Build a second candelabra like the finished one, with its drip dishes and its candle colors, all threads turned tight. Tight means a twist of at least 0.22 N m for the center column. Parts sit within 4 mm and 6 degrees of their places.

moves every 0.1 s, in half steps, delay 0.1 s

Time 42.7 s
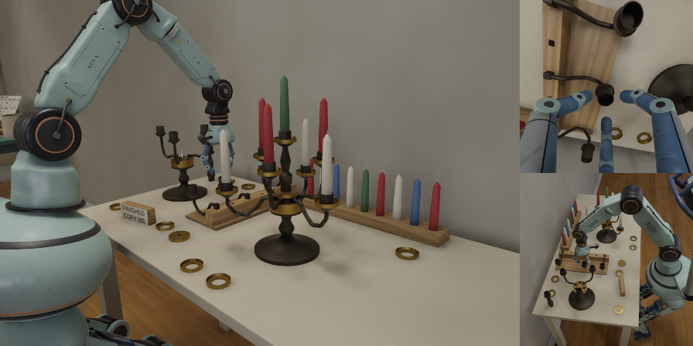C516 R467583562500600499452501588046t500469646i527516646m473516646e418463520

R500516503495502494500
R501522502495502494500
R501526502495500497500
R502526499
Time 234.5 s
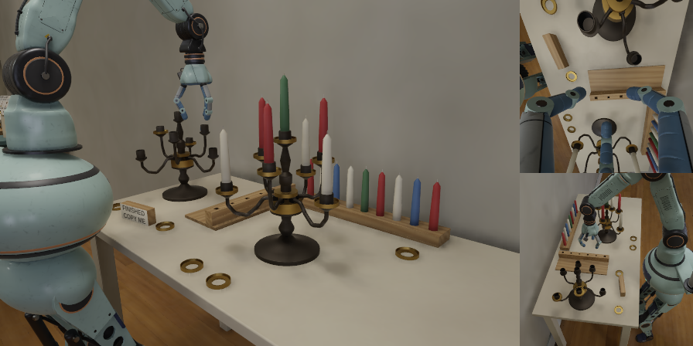C516 R453539549500600500599500513068t500458647i536521646m464521647e403418509

R500546385498520501500
R499548386499520498500
R499548386499522498500
R499548386498522501500
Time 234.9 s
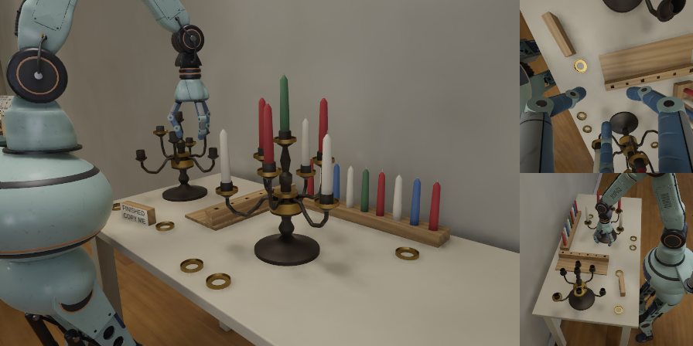C516 R453548527500600500600500500068t500458647i536521646m464521647e404417504

R499548390498520501500
R500554398499518498500
R498560412499516498500
R499560434497512500500
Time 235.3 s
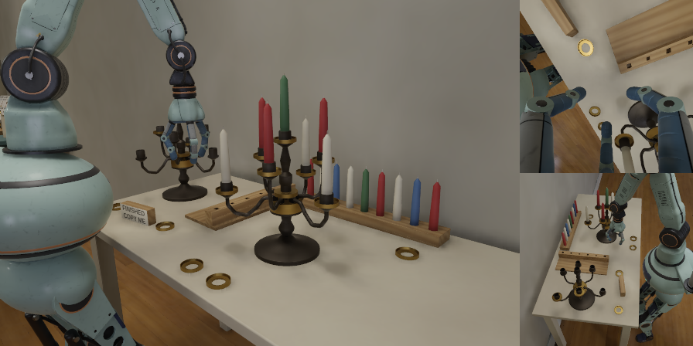C516 R453561502500600501599500483068t500458647i536521646m464521647e415420497

R501556456497508500500
R501546476
R501532492
R499516498
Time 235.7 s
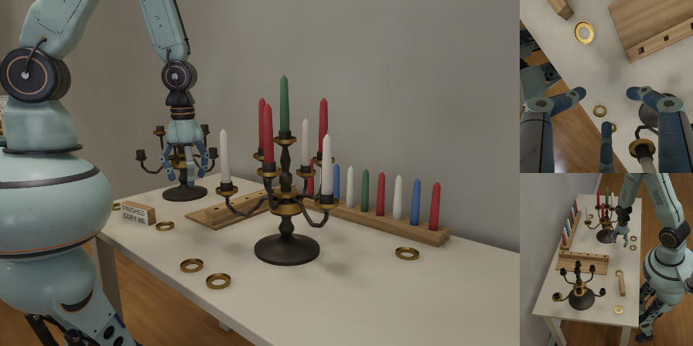C516 R453571495499600500598500480068t500458647i536521646m464521647e425426496

R500504500
hold
hold
R500504500
R498518497e498518501
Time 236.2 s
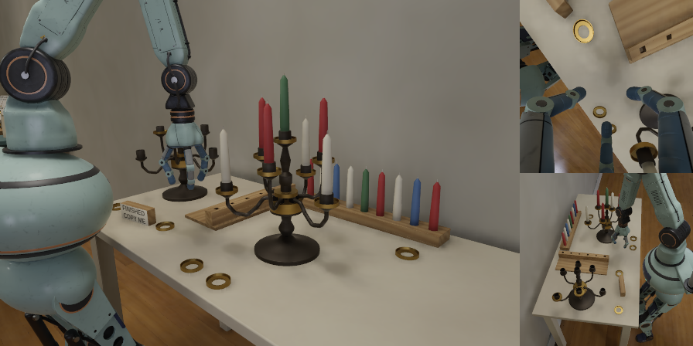C516 R453571495500600499598500480068t500458647i536521646m464521647e426426496

R496534495498500501500e491536505
R495546494e488552507
R500548497e491554507
R502546503e493548503
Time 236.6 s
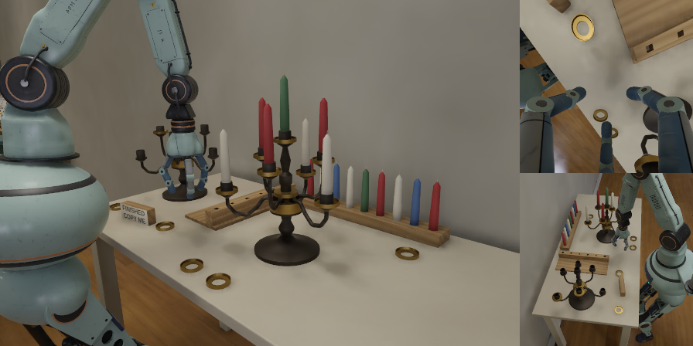C516 R452580494499600499598501480068t500458647i536521646m464521647e425436497

R505540506e490544503
R504538505e490542503
R500536500e491540502
R500538500e493540501
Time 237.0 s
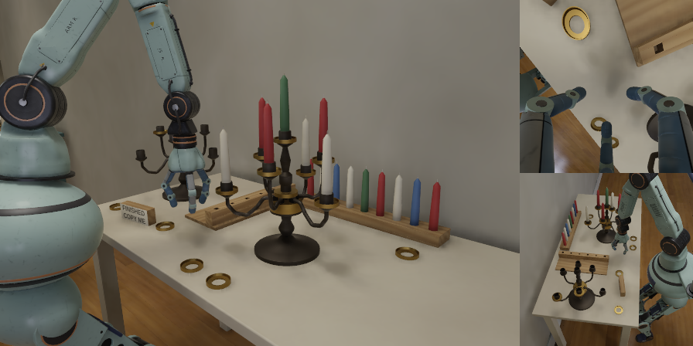C516 R453589495499600499598500480068t500458647i536521646m464521647e423446498

R502538503e493540501
R502538503e493540501
R501532502502500499500e489536499
R501518502e488524497
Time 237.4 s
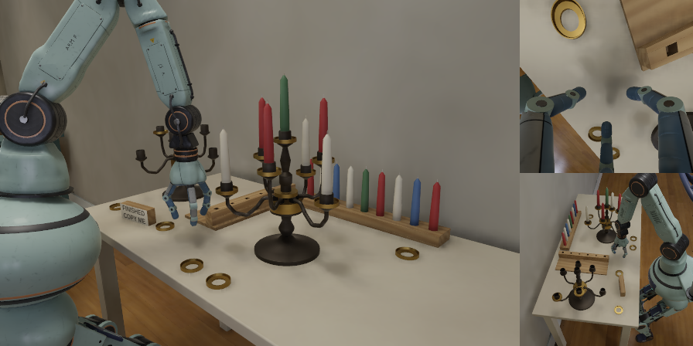C516 R453597495499600499598500480068t500458647i536521646m464521647e421455498

hold
hold
hold
hold
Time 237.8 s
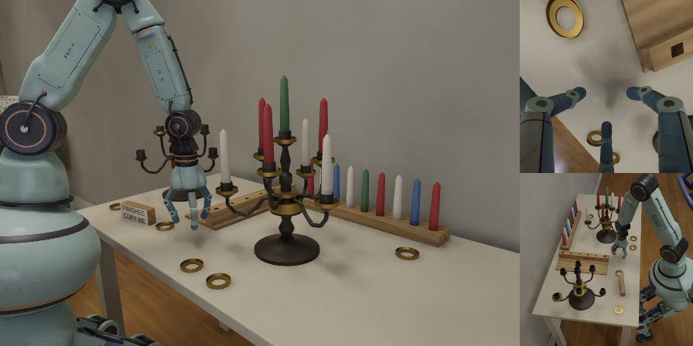C516 R453598496500600500598500480068t500458647i536521646m464521647e420456498

hold
R500494500
R499486498
R499478486500498500500
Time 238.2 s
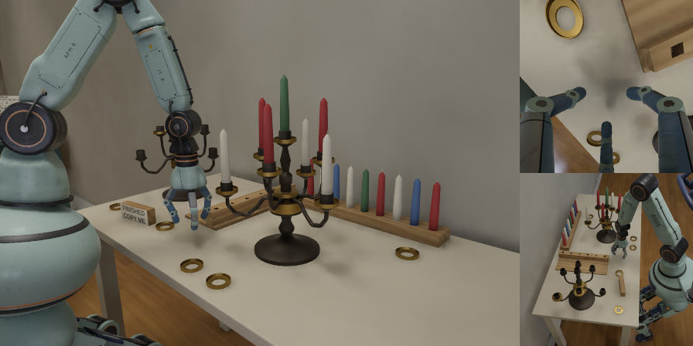C516 R453597496500600500598500480068t500458647i536521646m464521647e419455498

R501476469500496500500
R505482445500492500500
R507490423500488500500
R508502401501486502500
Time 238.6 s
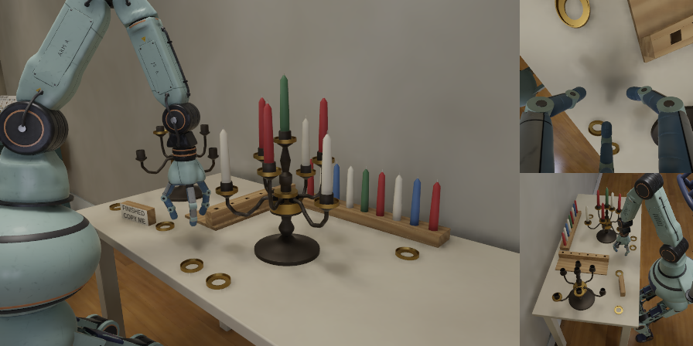C516 R454593487500600500599500485068t500458647i536521646m464521647e417452492

R509514390498486501500
R509526398498486501500
R505534417498488501500
R503538443497492500500
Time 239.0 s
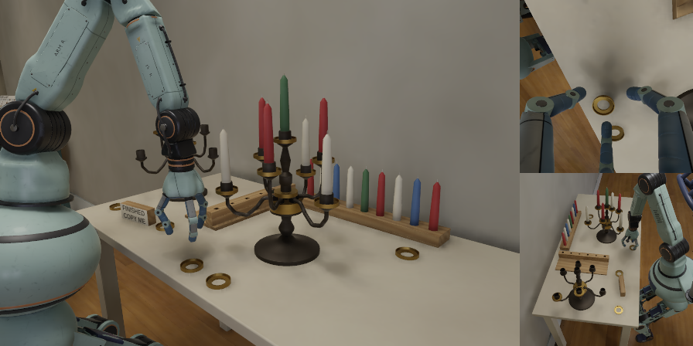C516 R456596465499600501600501495068t500458647i536521646m464521647e425456481

R501536469499496498500
R499530486499498498500
R501520494
R500510500
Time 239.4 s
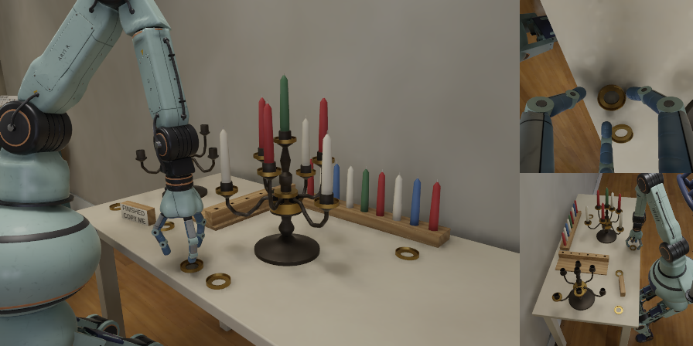C516 R456603459500600501600500498068t500458647i536521646m464521647e431460477

hold
hold
hold
R503502500
R506504501
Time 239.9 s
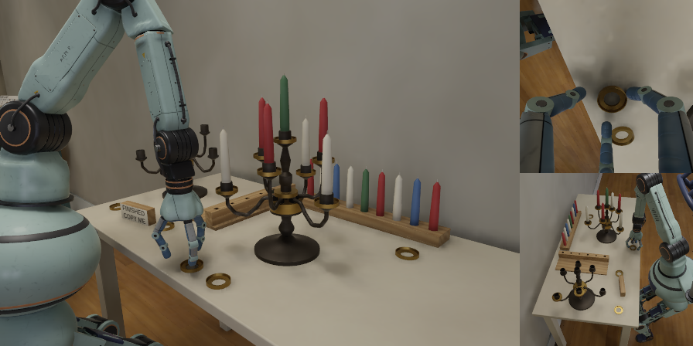C516 R456604459500600500600500498068t500458647i536521646m464521647e432461477

R508508501
R510508500
R512506498
R510506500
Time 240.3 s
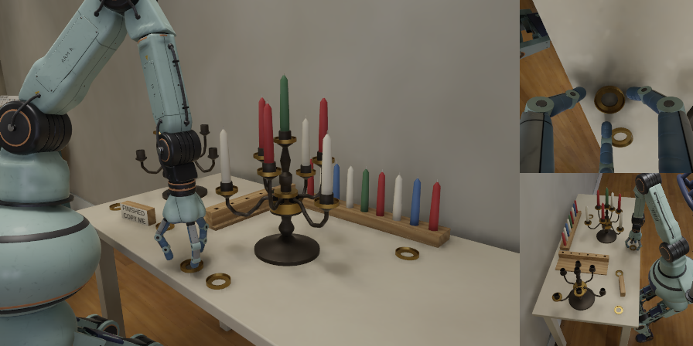C516 R458606459500600500600500498068t500458647i536521646m464521647e434462477

R507508499
R504508499
R503506500
R500506500
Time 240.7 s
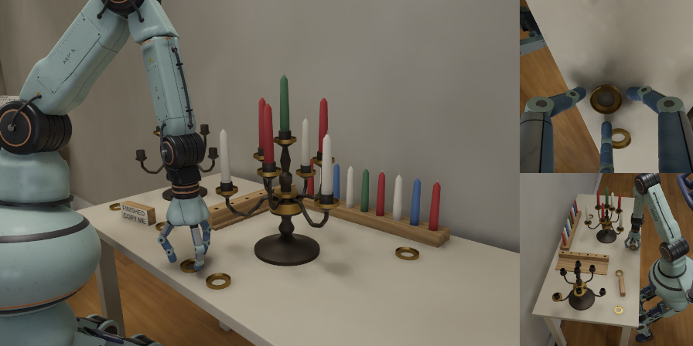C516 R459607459500600500600500498068t500458647i536521646m464521647e435463477

R500508500
R500508500
R500508500
R500508500
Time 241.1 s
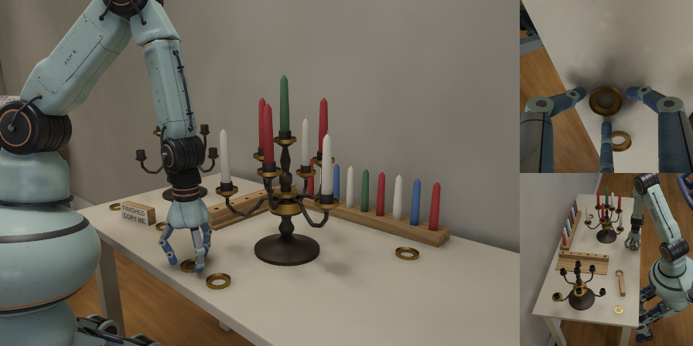C516 R460609459500600500600500498068t500458647i536521646m464521647e436464477

R500508500
R500508500
R500506500
R500500500
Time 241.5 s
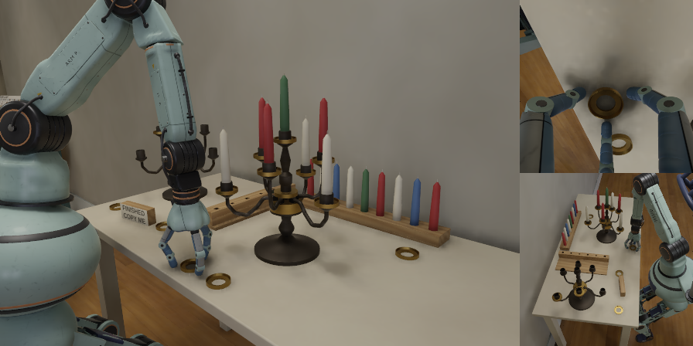C516 R460610458500600500600500498067t500458647i536520646m464521647e437466476

hold
R500500500
hold
Rm500499500
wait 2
R500502500498498501500m500499499
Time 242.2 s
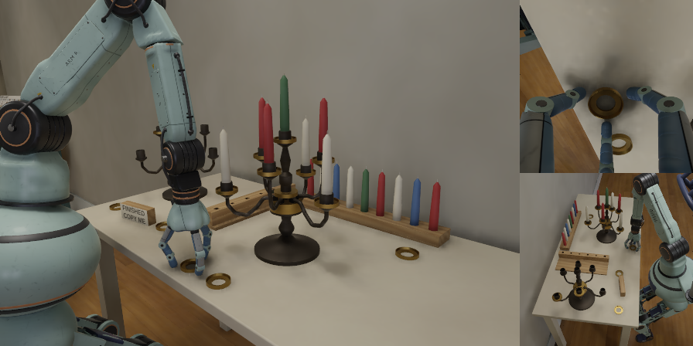C516 R460610459500600500600500498067t500458647i536521646m464521647e437465476

Rt500505500i496498501m505497500
hold
Rt500505500i496498500
Rt500505500i495497500m505498500
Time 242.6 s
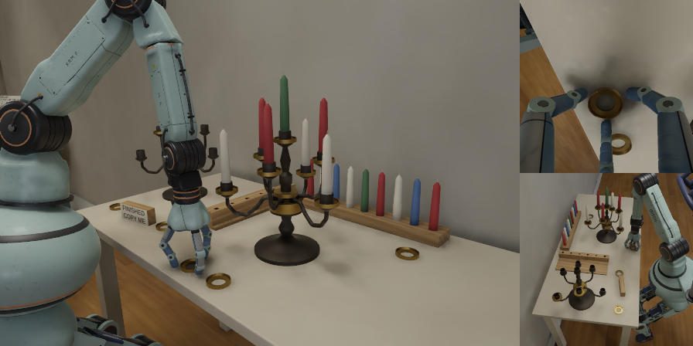C516 R460610459500600500600500499061t500462647i535520647m468518647e437465477

R498504501t500505500i495497500m505497500
Rt500506500m505497500
Rt500506500i496497500m505497500
R499504498t500500499i496497500m500500499
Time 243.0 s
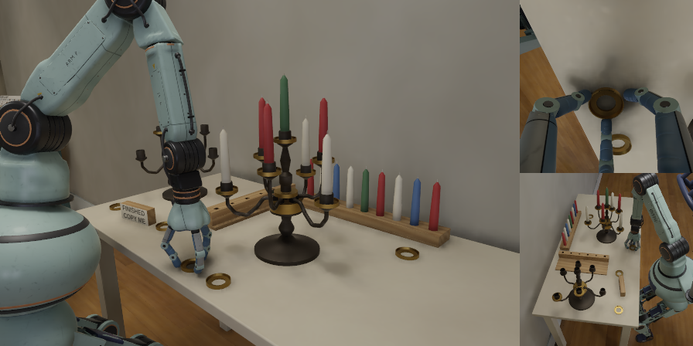C516 R460610459500600500600500499052t500468647i532519647m472516647e437465477

Rt500498500i495497500
Rt500505499i495497499m505497498
Rt500511498i489494497m512493497
Rt500515495i484491494m517490494
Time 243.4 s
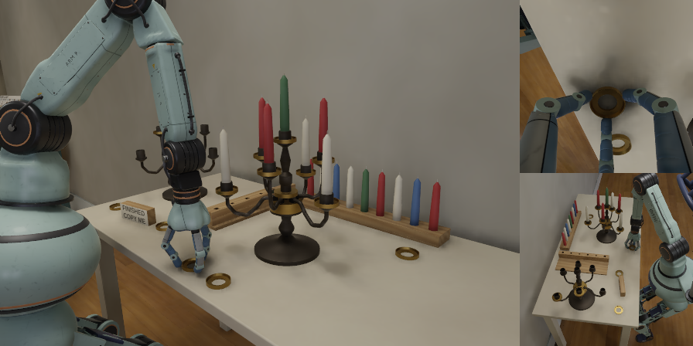C516 R460610459500600500600500499048t500469647i530517647m474516646e437466477

R499500498m516490494
R500490500
R500478500t500512496
R500472500
